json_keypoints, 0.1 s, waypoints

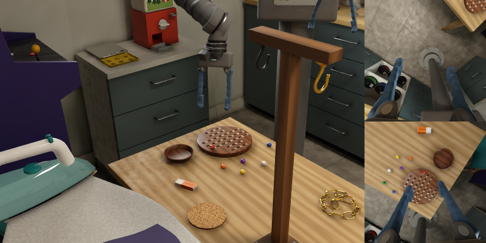R 702 -202 147, 28 0 -96, 0 -100 0, 70. L 393 135 314, 0 0 -100, -16 -99 0, 124. Camera 1875 91 730, -84 -29 -47, -29 95 -6
{"right": {"points": [668.0, -201.3, 262.0, 701.9, -156.4, 146.8, 702.1, -246.8, 147.0]}, "left": {"points": [393.2, 135.7, 433.9, 381.4, 64.4, 314.1, 404.8, 206.4, 313.7]}}

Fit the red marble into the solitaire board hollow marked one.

{"right": {"points": [665.0, -202.6, 263.5, 698.3, -157.1, 148.4, 699.3, -247.4, 148.4]}, "left": {"points": [393.3, 135.6, 433.9, 381.5, 64.4, 314.0, 404.9, 206.5, 313.8]}}
